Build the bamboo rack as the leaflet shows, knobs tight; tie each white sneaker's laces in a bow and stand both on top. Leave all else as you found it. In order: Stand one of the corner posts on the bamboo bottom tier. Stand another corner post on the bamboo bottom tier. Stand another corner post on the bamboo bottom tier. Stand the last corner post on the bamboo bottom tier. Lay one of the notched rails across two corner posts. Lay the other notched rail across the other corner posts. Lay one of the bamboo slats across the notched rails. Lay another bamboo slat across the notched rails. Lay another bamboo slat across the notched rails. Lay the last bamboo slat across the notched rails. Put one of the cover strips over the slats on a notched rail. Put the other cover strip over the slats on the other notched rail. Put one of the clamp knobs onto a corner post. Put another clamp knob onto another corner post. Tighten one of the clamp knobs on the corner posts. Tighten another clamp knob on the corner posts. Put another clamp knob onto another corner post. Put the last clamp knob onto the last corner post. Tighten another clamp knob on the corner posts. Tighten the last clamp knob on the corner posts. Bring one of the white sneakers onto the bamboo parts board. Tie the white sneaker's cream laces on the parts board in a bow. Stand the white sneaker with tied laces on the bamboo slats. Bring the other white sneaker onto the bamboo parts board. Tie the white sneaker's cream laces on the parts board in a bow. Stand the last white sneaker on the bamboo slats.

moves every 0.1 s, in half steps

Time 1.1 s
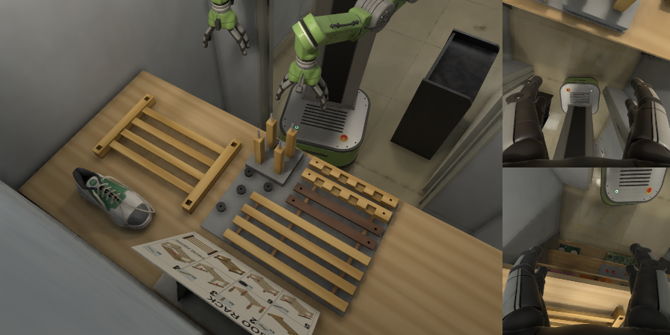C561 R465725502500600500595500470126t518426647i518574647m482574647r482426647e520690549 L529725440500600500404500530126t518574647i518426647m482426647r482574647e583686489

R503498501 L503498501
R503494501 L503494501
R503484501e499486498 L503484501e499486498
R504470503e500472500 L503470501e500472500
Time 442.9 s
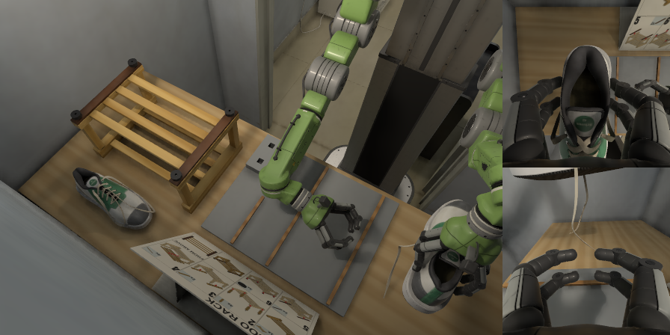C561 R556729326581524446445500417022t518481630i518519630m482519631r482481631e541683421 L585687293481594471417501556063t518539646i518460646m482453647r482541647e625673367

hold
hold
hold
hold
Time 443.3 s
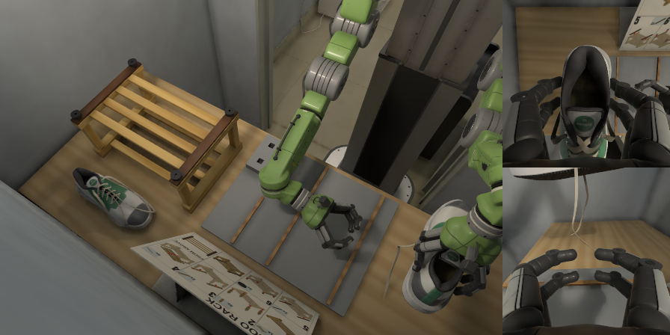C561 R556729326581524446445500417022t518481630i518519630m482519631r482481631e541683421 L585687293481594471417501556063t518539646i518460646m482453647r482541647e625673367

hold
hold
hold
hold
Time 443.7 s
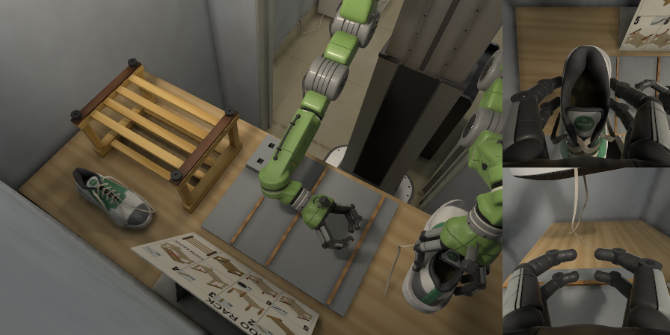C561 R556729326581524446445500417022t518481630i518519630m482519631r482481631e541683421 L585687293481594471417501556063t518539646i518460646m482453647r482541647e625673367

hold
hold
hold
hold
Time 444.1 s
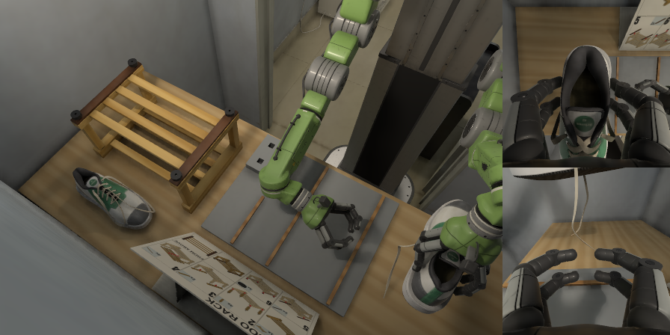C561 R556729326581524446445500417022t518481630i518519630m482519631r482481631e541683421 L585687293481594471417501556063t518539646i518460646m482453647r482541647e625673367

hold
hold
hold
hold
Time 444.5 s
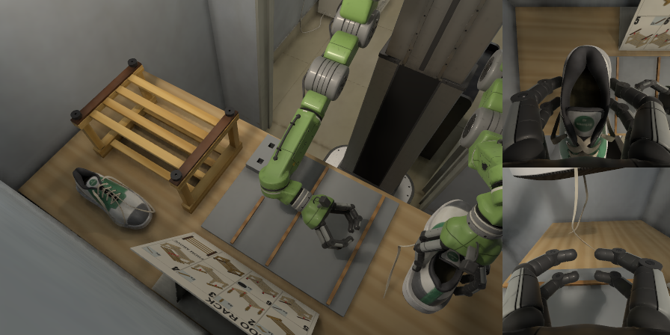C561 R556729326581524446445500417022t518481630i518519630m482519631r482481631e541683421 L585687293481594471417501556063t518539646i518460646m482453647r482541647e625673367

hold
hold
hold
hold
R521494496499500498500e508508503
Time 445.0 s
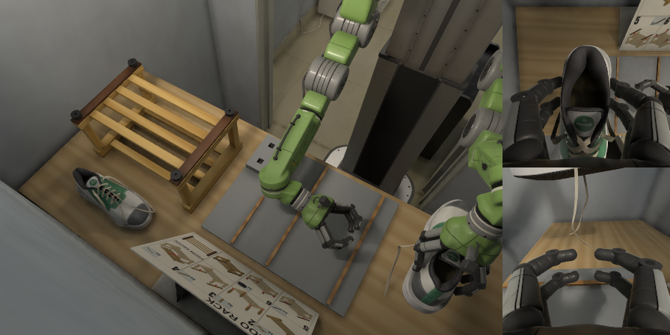C561 R556729326581524446445500417022t518481630i518519630m482519631r482481631e541683421 L585687293481594471417501556063t518539646i518460646m482453647r482541647e625673367

R541488492497500495500
R555484489495500494500
R562482488495500494500
R563482488494500492500
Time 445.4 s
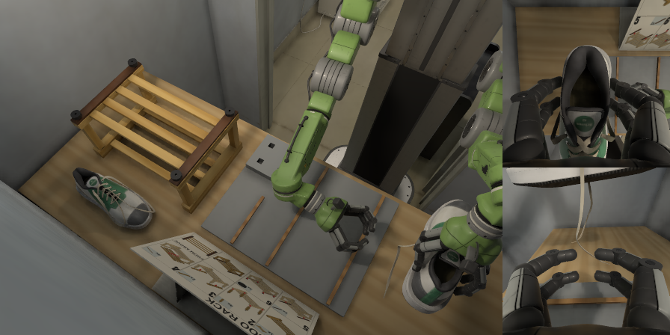C561 R566727323582520446445500417022t518481630i518519630m482519631r482481631e545685422 L585687293481594471417501556063t518539646i518460646m482453647r482541647e625673367

R561484487494500492500
R553490486496500493500
R546494485
R539498484
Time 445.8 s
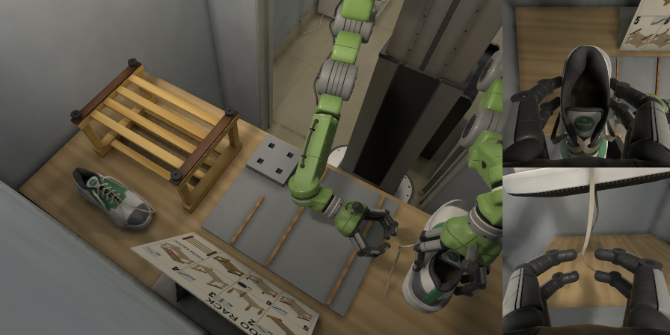C561 R577724319583515446445500417022t518481630i518519630m482519631r482481631e549686421 L585687293481594471417501556063t518539646i518460646m482453647r482541647e625673367

R533502485
R528502485
R527502486
R516502492
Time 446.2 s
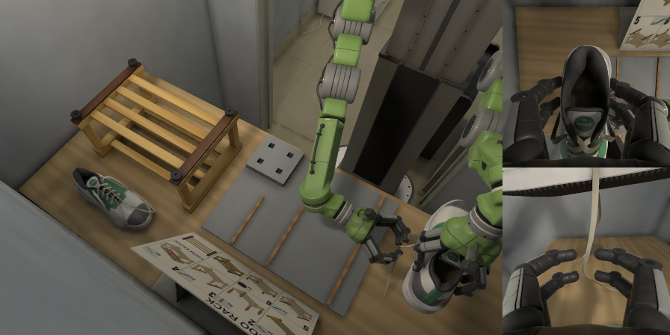C561 R584725315583514446445500416022t518481630i518519630m482519631r482481631e550686419 L585687293481594471417501556063t518539646i518460646m482453647r482541647e625673367

Lt500473494i500544486m500541490
hold
hold
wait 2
R500498504
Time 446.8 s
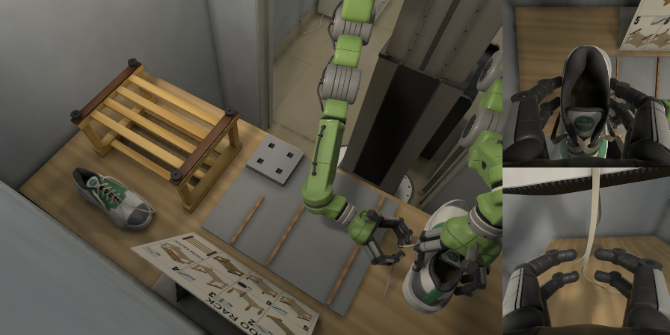C561 R584725315583514445445500417022t518481630i518519630m482519631r482481631e550686418 L585687293481594471417501556063t518539646i518460646m482453647r482541647e625673367

hold
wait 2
Rt500505500i500495500m500495500r500505500
R502498504
Rt500505500i500495500m500495500r500505500
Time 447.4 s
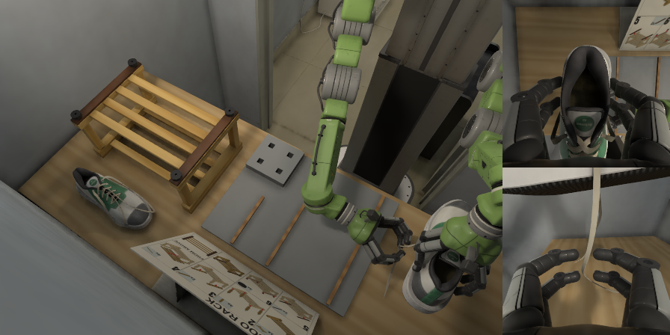C561 R585725315583514445445500417015t518484630i518516631m482516631r482484631e550686419 L585687293481594471417501556063t518539646i518460646m482453647r482541647e625673367

R502498504t500503500i500495500m500495500r500505500
Rt500503500i500495500m500495500r500505500
Rt500503500i500495500m500495500r500505500
Rt500503500i500495500m500495500r500505500
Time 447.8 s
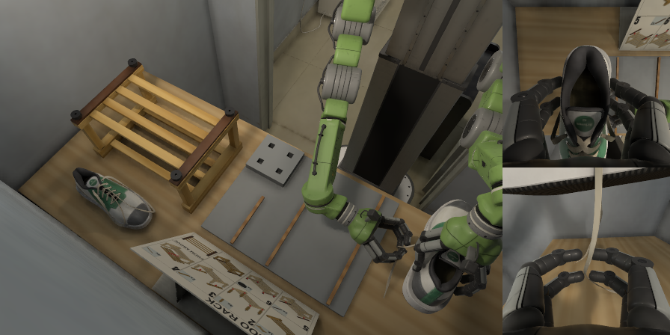C561 R585725315583514445445500417006t518488631i518510631m482511631r482490631e551686419 L585687293481594471417501556063t518539646i518460646m482453647r482541647e625673367

Rt500485509i500497503m500496500
Ri500508506
Rt500486507i500510506
Rt500494503i500511505
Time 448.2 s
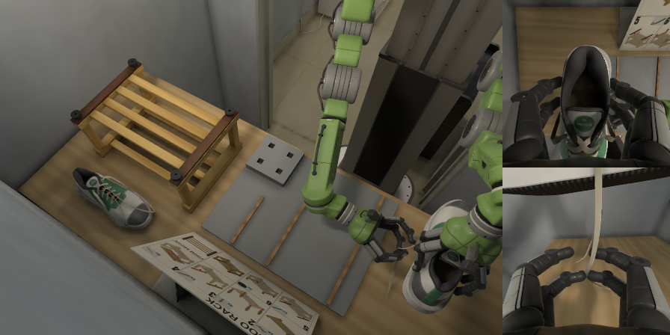C561 R585725315583514445445500417024t518474639i518514636m482508632r482492631e551686419 L585687293481594471417501556063t518539646i518460646m482453647r482541647e625673367

Ri500508504
Ri500506504
Ri500505504
Ri500504503
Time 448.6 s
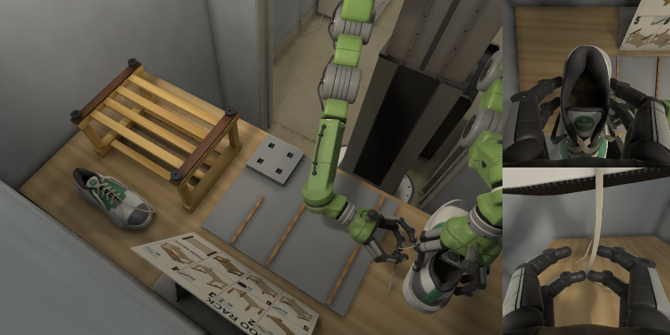C561 R585725315583514445445500417035t518472641i518523641m482508632r482492631e551686419 L585687293481594471417501556063t518539646i518460646m482453647r482541647e625673367

Ri500504503
Rt500501499i500505503
Ri500505503
Ri500504503
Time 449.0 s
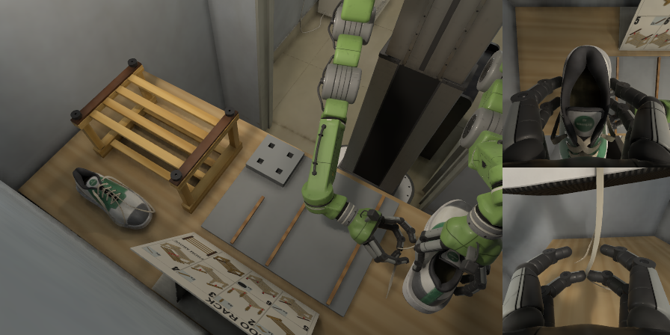C561 R585725315583514445445500417041t518473640i518530646m482508632r482492631e551686419 L585687293481594471417501556063t518539646i518460646m482453647r482541647e625673367

Ri500503502
R497496506497500499500
R489494510496500497500
R482492514498500496500
R479490515497500495500
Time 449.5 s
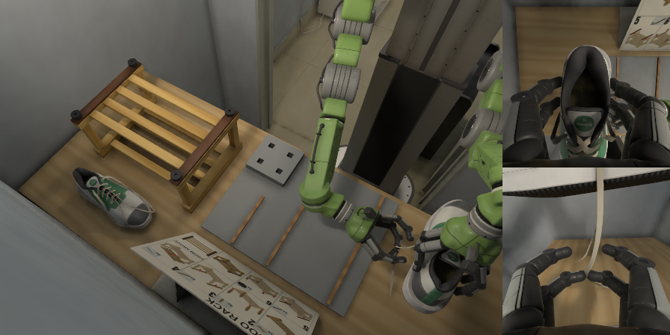C561 R583725316583513445445500417043t518473640i518531647m482508632r482492631e550687420 L585687293481594471417501556063t518539646i518460646m482453647r482541647e625673367

R477490516
R478492514497500495500
R483492511
hold
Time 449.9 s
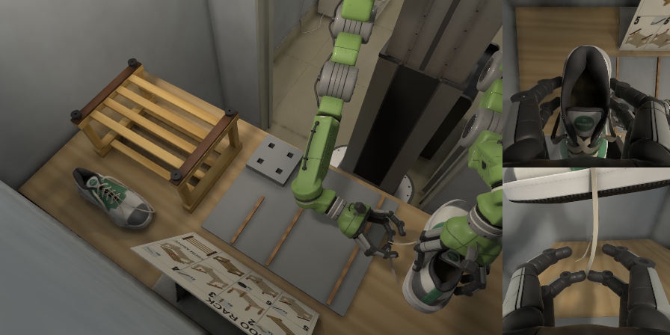C561 R578723319583509445445500417043t518473640i518531647m482508632r482492631e549687421 L585687293481594471417501556063t518539646i518460646m482453647r482541647e625673367

hold
hold
R500498504
R502498504
R508500498
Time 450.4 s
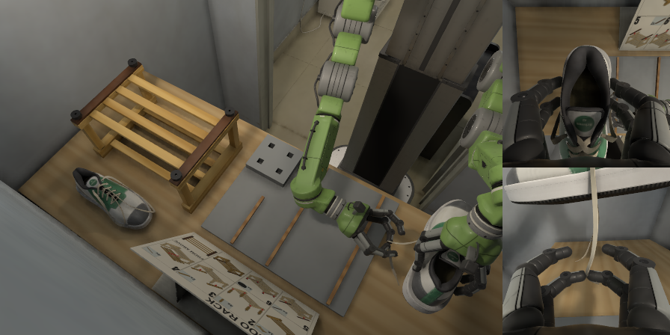C561 R578723319583509445445500417043t518473640i518531647m482508632r482492631e549687421 L585687293481594471417501556063t518539646i518460646m482453647r482541647e625673367

R517504494502500504500
R522506491
R523506488502500504500
R523506488503500505500
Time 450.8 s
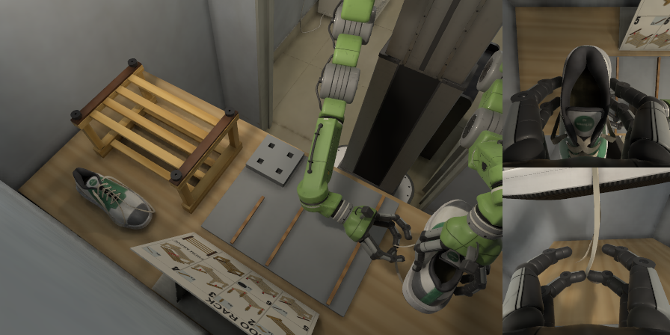C561 R583724316583512445445500417043t518473640i518531647m482508632r482492631e550687420 L585687293481594471417501556063t518539646i518460646m482453647r482541647e625673367

R521504489
R515502494
hold
hold
hold
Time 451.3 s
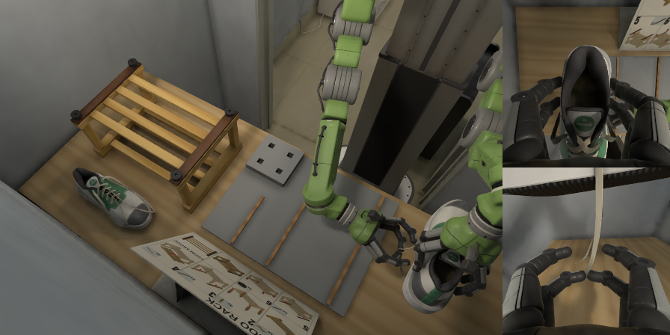C561 R585725315583513445445500417043t518473640i518531647m482508632r482492631e551687418 L585687293481594471417501556063t518539646i518460646m482453647r482541647e625673367

Rt500516491i500508493m500494499r500506499
hold
Rt500513492i500506493m500493499r500506499
Ri500500493m500498498r500502498
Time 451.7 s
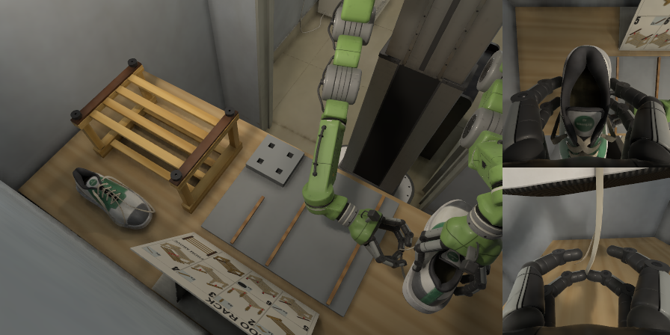C561 R585725315583513445445500417033t518489631i518537639m482507633r482493633e551687418 L585687293481594471417501556063t518539646i518460646m482453647r482541647e625673367

Rt500503499i500497493
Ri500496493r500502498
Rt500502500i500495495
Rt500502500i500495497
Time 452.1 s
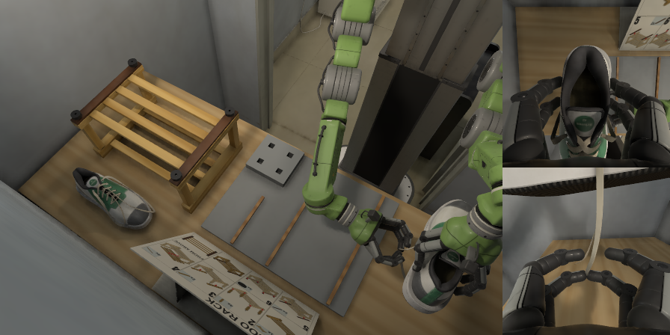C561 R585725315583513445445500417026t518491630i518533632m482507632r482493632e551687418 L585687293481594471417501556063t518539646i518460646m482453647r482541647e625673367

Rt500503500i500495499
Ri500495500
Rt500503500i500495500
Rt500503500i500495500
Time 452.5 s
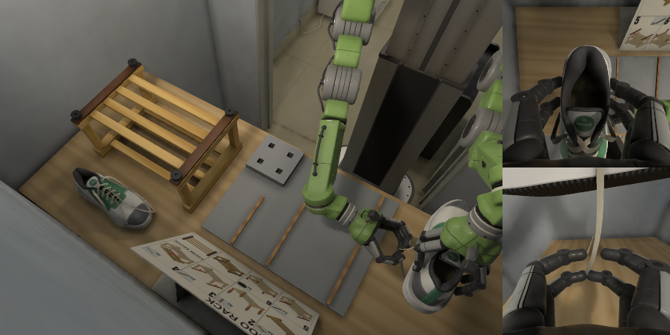C561 R585725315583513445445500417015t518495630i518526631m482507632r482493632e551687418 L585687293481594471417501556063t518539646i518460646m482453647r482541647e625673367

Rt500505500i500494502
Rt500504507i500493503
Rt500484509i500493503
Rt500478509i500495503
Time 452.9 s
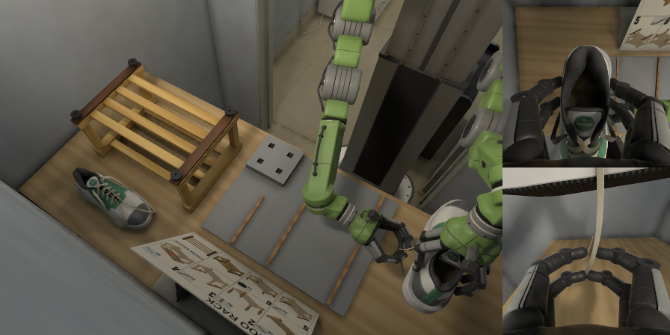C561 R585725315583513445445500417013t518489638i518519634m482507632r482493632e551687418 L585687293481594471417501556063t518539646i518460646m482453647r482541647e625673367

Rt500481505i500498504
Rt500487502i500501504
Ri500503504
Ri500504504
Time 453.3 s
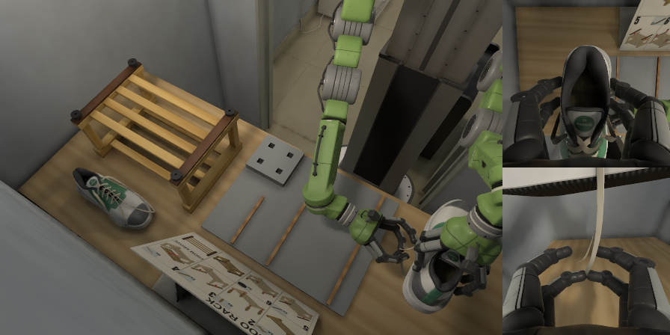C561 R585725315583513445445500417030t518473641i518519638m482507632r482493632e551687418 L585687293481594471417501556063t518539646i518460646m482453647r482541647e625673367

Rt500499500i500505504
Ri500505504
Rt500501499i500505503
Ri500505503
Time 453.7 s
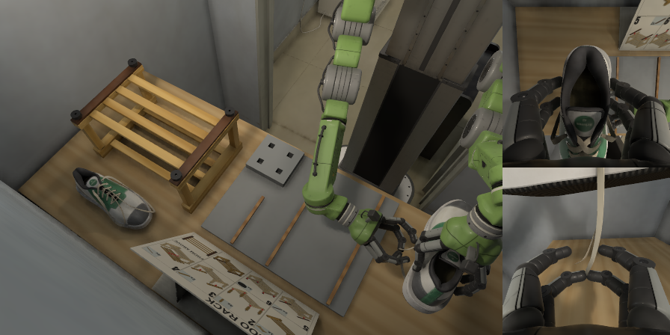C561 R585725315583513445445500417037t518472641i518525643m482507632r482493632e551687418 L585687293481594471417501556063t518539646i518460646m482453647r482541647e625673367

Ri500505503
R500498504501500502500i500504503
R488496511 L497510506505498497500
R467494519500500504500 L491530509512498494500
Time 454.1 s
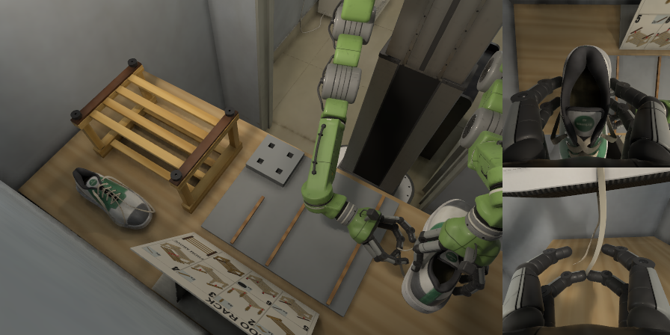C561 R584725316582514445445500417042t518473640i518531647m482507632r482493632e550687419 L585689294482595473417500555063t518539646i518460646m482453647r482541647e625673367

R448492529502500508500 L485546510515500490500
R437488535503500510500 L480550513515502490500
R434488538503498510500 L473548518513500491500
R434486538500498509500 L467544524509500495500e489504506
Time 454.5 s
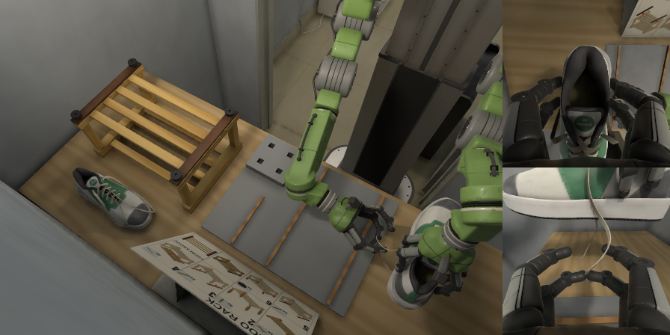C561 R572723322581520446445498417042t518473640i518531647m482507632r482493632e548685424 L581698296488598482417500555063t518539646i518460646m482453647r482541647e623673366

R433486537501498511500 L463540528505500497500
R435486536501496515500 L460534532
R435486536500494518500 L457532531
R434482534499494521500 L457530531
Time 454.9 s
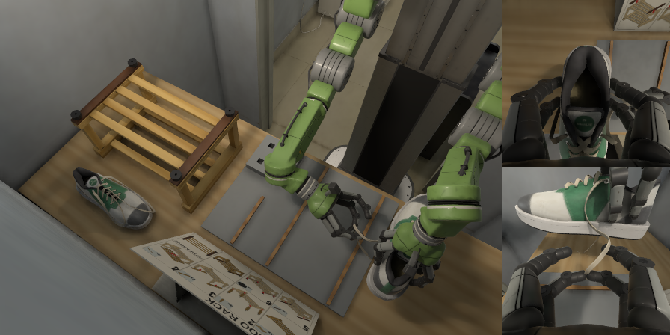C561 R556720330580530447447492415042t518473640i518531647m482507632r482493632e545683428 L571708303490598484417500555063t518539646i518460646m482453647r482541647e621676369

R432484533499494523500 L457532531
R432484533499492523500 L457532531
R433482532499492523500 L457532531
R433482532499492525500 L457530529
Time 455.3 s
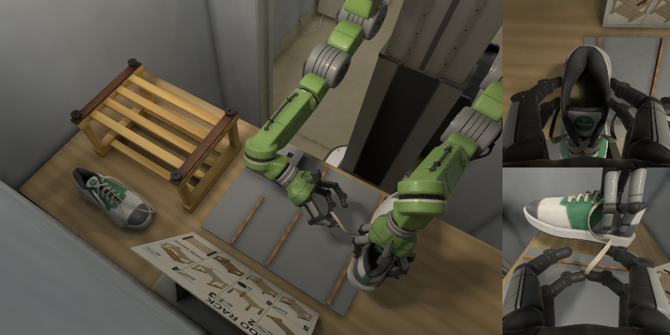C561 R542718337576543451453482413042t518473640i518531647m482507632r482493632e542679429 L562716309490598484417500555063t518539646i518460646m482453647r482541647e619679372

R433482532499492525500 L457530529
R433482532499492523500 L457532531
R435482531498490526500 L458532533
R437482530496488527500 L459532530
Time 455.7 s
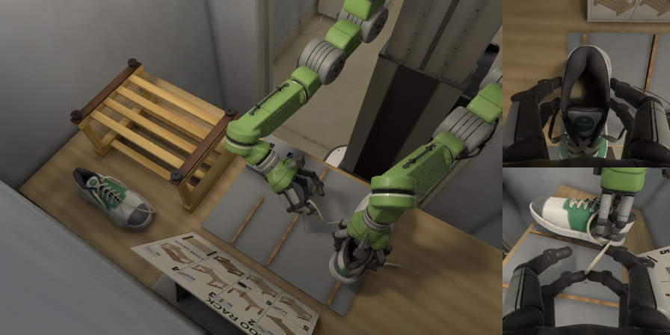C561 R527714344570555454463474411042t518473640i518531647m482507632r482493632e538676429 L553723315490598484417500555063t518539646i518460646m482453647r482541647e616681374

R441482526495486530500 L460530527
R449484519493484531500 L463532528
R458486515491480530500 L466532526
R466486513491478530500 L473530521
